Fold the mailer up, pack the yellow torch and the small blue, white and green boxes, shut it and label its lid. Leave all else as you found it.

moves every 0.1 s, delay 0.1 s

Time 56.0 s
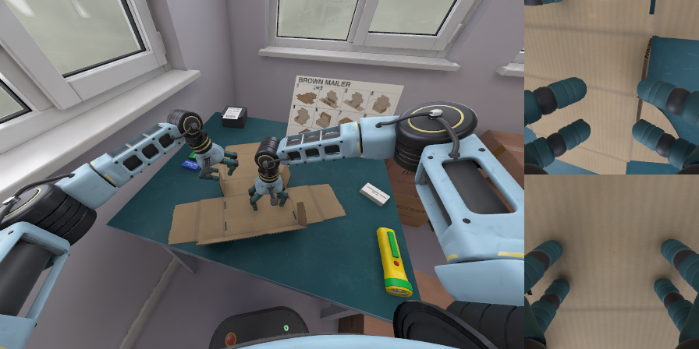C548 R505631337500600500401500483075t519454631i519546631m481545631r481454631e570546311 L467614353532595506407532484032t519524610i519476609m481476609r481524609e410569286 E491547

Ri500502501
Rt500503501
Rm500495501
Ri500501501
L501501501
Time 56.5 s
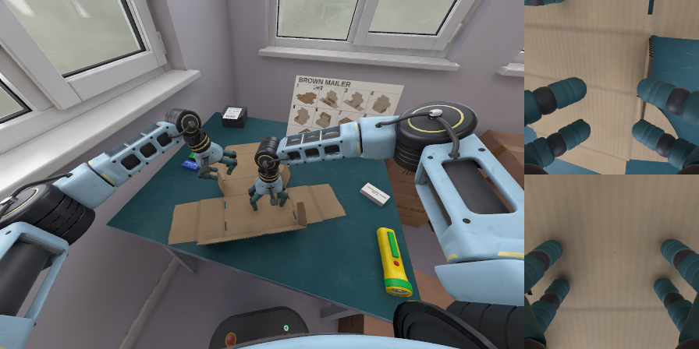C548 R504631337500600500401500483075t519454631i519546631m481545631r481454631e570546311 L467614353532595505407532484032t519524610i519476609m481476609r481524609e410568286 E491547

L501502502
Rt500504501
Rr500503500
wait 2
Ri500501500 L497498475505518502500t500505504i500495504m500495504r500505504
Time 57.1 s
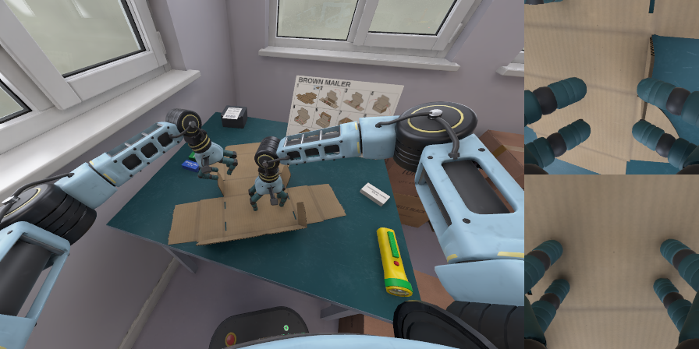C548 R505631337500600500401500483075t519454631i519546631m481545631r481455631e570546311 L467614354532595505407532484032t519524610i519476609m481476609r481524609e410569286 E491547

L495495449510536504500t500516515i500482519m500482519r500518519e463498478
L492493427513552505500t500527521i500475521m500475521r500526521
L491493419514557506500t500522515r500521515
L491493417514560506500i500487506m500487506r500514506
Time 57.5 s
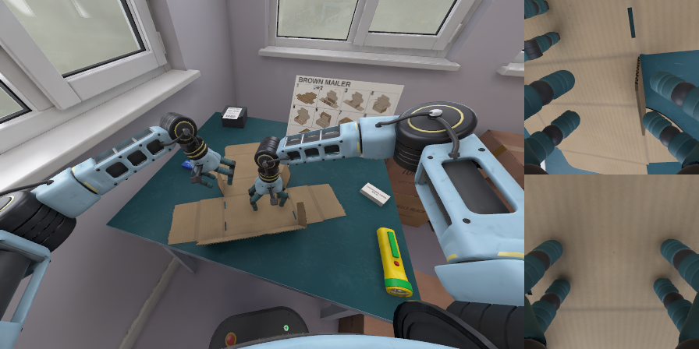C548 R505631337500600500401500483075t519454631i519546631m481545631r481455631e570546311 L466613342530595505405529514064t519540625i519461625m481461625r481539625e401568281 E491547

Rt499505500 L492493416514560506500t500504501i500493502m500493502r500507502
Ri500501500 L492492416514560507500
L492492416513560507500
Ri500500501r500501501 L492493417513559507500m500499500
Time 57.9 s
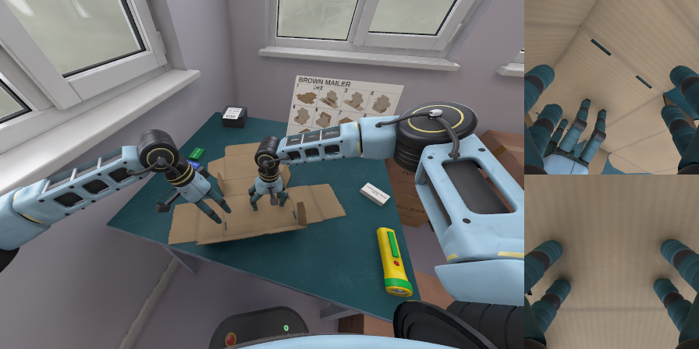C548 R505631337500600500401500483075t519454631i519546631m481545631r481456631e570546311 L463610316526596504432515572090t519553631i519447631m481448631r481553631e388567269 E491547

L492497424512556506500
L492509449509544505500
Rt500505501 L492522480506530503500
Rr500501501 L492534511502517502500
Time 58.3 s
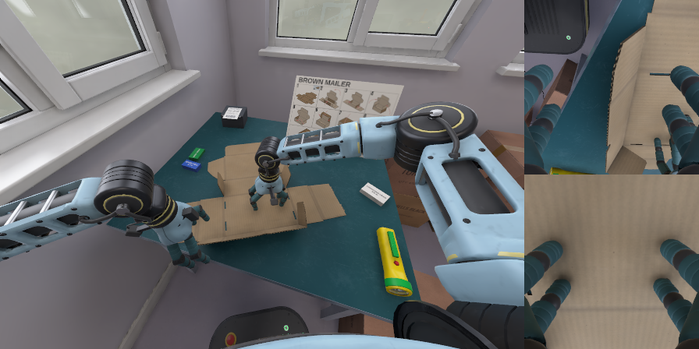C548 R505631337500600500401500483075t518455631i519546631m481545631r481455631e570546311 L460609292521598505485498599091t519553631i519447631m481447631r481553631e380565257 E491547

L493539530
Ri500499500 L492530544
Rm500496500 L492519552e512506519
L494508558e515501525
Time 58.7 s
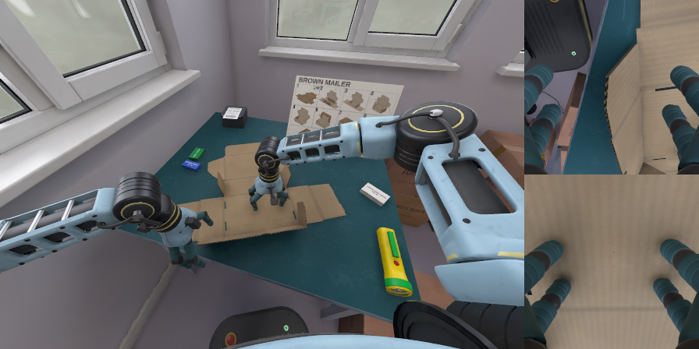C548 R505631337500600500401500483075t518455631i519546631m481545631r481455631e570546311 L457620298521598503500497600091t519553631i519447631m481447631r481553631e381569257 E491547

L499503560
Rr500501501 L510502558
L522503554501499500500
L536507545501496500500
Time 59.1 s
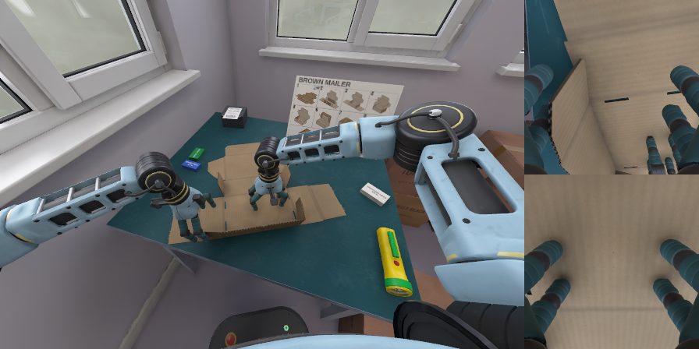C548 R505631337500600501401500483075t518454631i519545631m481545631r481455631e570546311 L456622316521598502501498600091t519553631i519447631m481445631r481553631e387570266 E491547

Rt500506500 L545510533500492500500m500503501
Rm500497501r500501500 L549513514499488500500
Ri500500501 L546515497499485500500m500507502
L537513485499487500500
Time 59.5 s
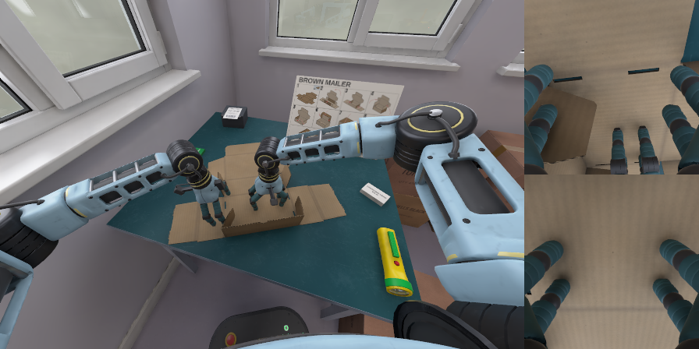C548 R505631337500600501401500483074t518455631i519545631m481544631r481455631e570546311 L468625327520598502495499600091t519553631i519447631m481445631r481553631e398572277 E491547

R502513499 L525509480500491499500
Rt501504501i500499501r500500501 L513502485
L504494491m500499500
Ri500498501 L495478497499499500500
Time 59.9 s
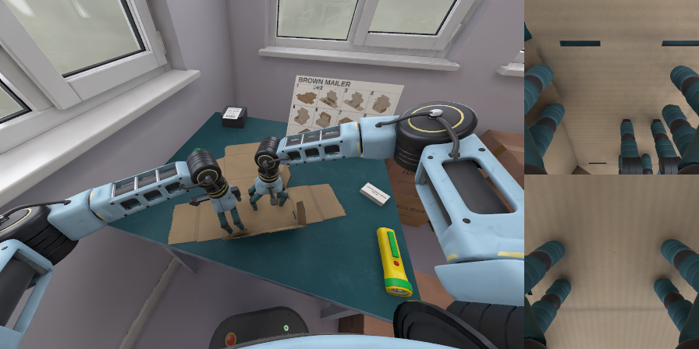C548 R504631337500600500401500483074t518456631i519546631m481545631r481456631e570546311 L478628322520598504483499599091t519553631i519447631m481450632r481553631e402575279 E491547

Rr500499501 L488462499499499500500m500497499
Rt501504501 L482450491499498500500m500496499
Rt501503501 L479446479499496500500
L479456464497490500500m500497499
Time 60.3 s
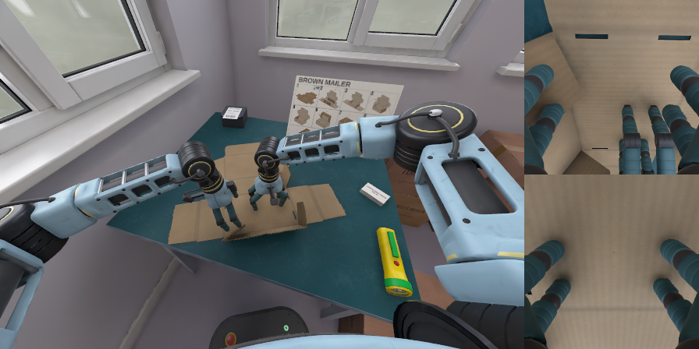C548 R504631337500600500402500483074t519456631i519546631m481545631r481455631e570546311 L475618321521598504482499598090t519553631i519447631m481448632r481553631e399571278 E491547

L482471452495483500500
L486492446494477499500m500499500
Rm500498501 L490511447493474499500m500501500
Rr500499500 L494529460494480499500
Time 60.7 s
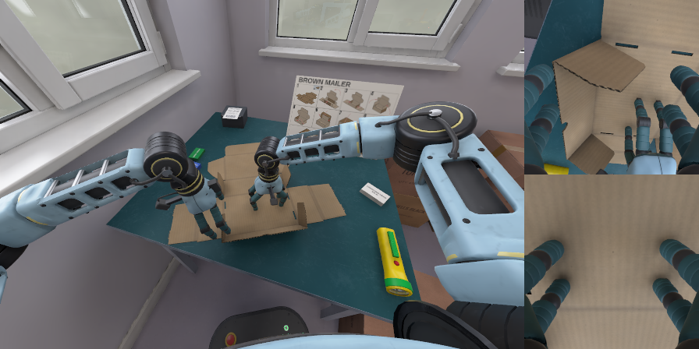C548 R504631337500600500402500483074t519455631i519545631m481544631r481455632e570546311 L469607308520598505467502594090t519553631i519447631m481446631r481553631e391567272 E491547

Rt500503500r500500499 L497540477
L498539497
L498530513
L496517526e504501505
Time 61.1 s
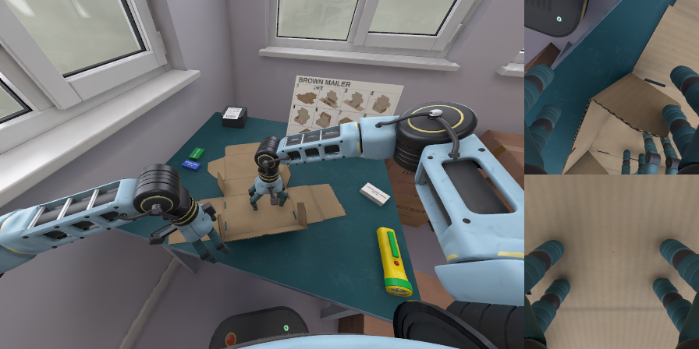C548 R505631337500600500402500483074t519455631i519545631m481545631r481455631e570546311 L467617298521598504451507587090t519553631i519447631m481447631r481553631e386571265 E491547

Rr500500501 L494507533e506498508
Rt500502501m500498501 L494501534
L495499530
L496499525
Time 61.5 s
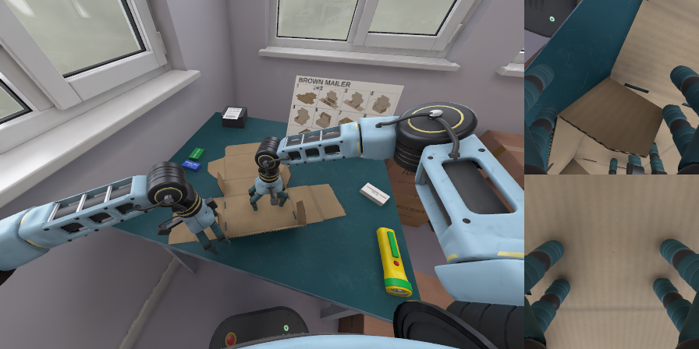C548 R504631337499600500402499483074t519455631i519545631m481545631r481455631e570547311 L465621306521598503451508587090t519553631i519447631m481446631r481553631e388572267 E491547

Rm500499500 L497497519
L500489507m500502501
L502477496
L503462493
